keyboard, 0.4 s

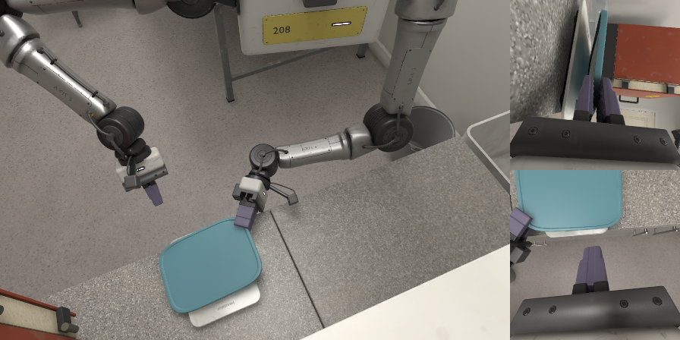R -252 730 352, 26 82 -51, -89 0 -45, 0. L -62 832 327, -30 11 -95, -16 -98 -6, 9. Base. Camera 1760, -4 87 50, 100 4 0

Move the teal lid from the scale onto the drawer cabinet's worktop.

L> d9 r11 w3 k1 q1 j6 x3
